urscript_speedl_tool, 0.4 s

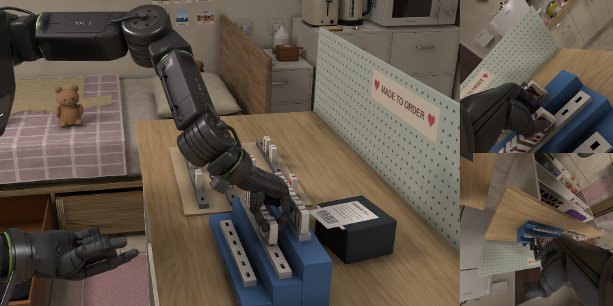R -130 402 649, 96 -25 13, 9 71 70, 29, tips 12 11 104, 12 68 105, 5 37 62, -9 34 56, -18 33 50. L 80 515 917, 13 99 4, -98 13 -16, 10, tips 13 -26 104, 20 -48 105, 6 -47 105, -9 -35 47, -18 -35 43. Base. Camera 627, 0 38 92, 100 -1 0

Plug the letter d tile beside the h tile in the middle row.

speedl(in_tool([0.000, 0.000, 0.000, 0.00, 0.00, 0.00]), a=5) # right
rq_move(163) # right
set_thumb([0.000, 0.000, 0.000]) # right
set_index([0.000, 0.000, 0.000]) # right
set_middle([0.000, 0.000, 0.000]) # right
set_ring([0.000, 0.000, 0.000]) # right
set_little([0.000, 0.000, 0.000]) # right
speedl(in_tool([0.000, 0.001, 0.002, 0.00, 0.00, 0.00]), a=5) # left
rq_move(255) # left
set_thumb([0.000, 0.000, 0.000]) # left
set_index([0.000, 0.000, 0.000]) # left
set_middle([0.000, 0.000, 0.000]) # left
set_ring([0.000, 0.000, 0.000]) # left
set_little([0.000, 0.000, 0.000]) # left
set_base([0.000, 0.000, 0.000])
